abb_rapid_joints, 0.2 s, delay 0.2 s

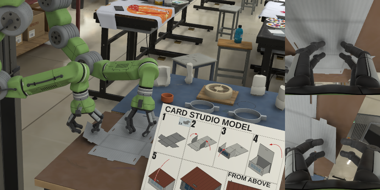R joints -11 -53 60 102 140 125 -39, 335 -132 25, 15 9 -98, -98 -13 -16, 39, tips 18 -28 130, 18 27 130, -18 27 131, -18 -28 130. L joints -23 19 26 61 149 128 -27, 530 -59 21, -4 -24 -97, 99 -14 0, 38, tips 18 28 146, 18 -27 146, -18 -28 147, -18 28 147. Torso joints 732. Base. Camera 816 -1747 897, -15 91 -39, 98 19 7
T_ROB_R: MoveAbsJ [-11.4,-52.5,59.7,102.4,139.5,124.6,-39.2], vmax, fine, tool0;
T_ROB_R: g_MoveTo 38.9;
T_ROB_R: Set_thumb [18.4,-27.9,130.4];
T_ROB_R: Set_index [18.4,27.0,130.3];
T_ROB_R: Set_middle [-18.4,26.8,130.5];
T_ROB_R: Set_ring [-18.4,-28.2,130.5];
T_ROB_L: MoveAbsJ [-22.9,18.9,25.7,61.4,148.6,128.0,-27.3], vmax, fine, tool0;
T_ROB_L: g_MoveTo 38.4;
T_ROB_L: Set_thumb [18.5,27.8,146.2];
T_ROB_L: Set_index [18.4,-26.6,146.3];
T_ROB_L: Set_middle [-18.4,-27.9,146.8];
T_ROB_L: Set_ring [-18.4,27.9,146.8];
Set_torso [732.1];
Set_base [0.0,0.0,0.0];

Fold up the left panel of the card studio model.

T_ROB_R: MoveAbsJ [-14.3,-51.4,57.5,101.4,138.3,121.8,-36.2], vmax, fine, tool0;
T_ROB_R: g_MoveTo 39.4;
T_ROB_R: Set_middle [-18.4,27.3,130.7];
T_ROB_R: Set_ring [-18.4,-28.4,130.6];
T_ROB_L: MoveAbsJ [-22.8,18.3,24.7,61.9,150.3,125.7,-26.2], vmax, fine, tool0;
T_ROB_L: g_MoveTo 41.3;
T_ROB_L: Set_thumb [18.4,27.4,146.1];
T_ROB_L: Set_index [18.4,-30.6,149.4];
T_ROB_L: Set_middle [-18.4,-28.2,147.0];
T_ROB_L: Set_ring [-18.4,28.2,147.0];
Set_base [0.0,-0.1,0.0];
